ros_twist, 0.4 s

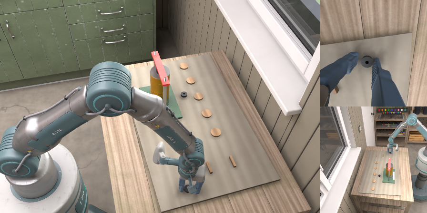R 551 -2 28, -5 2 -100, -98 19 6, 40. Base. Camera 439 -571 1182, 3 64 -77, 100 -4 0

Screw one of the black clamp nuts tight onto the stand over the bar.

twist: {linear: {x: 0.005, y: 0.000, z: -0.010}, angular: {x: 0.00, y: 0.01, z: 0.00}}
gripper: {position: 0.017}
cmd_vel: {linear: {x: 0.000, y: 0.000}, angular: {z: 0.000}}
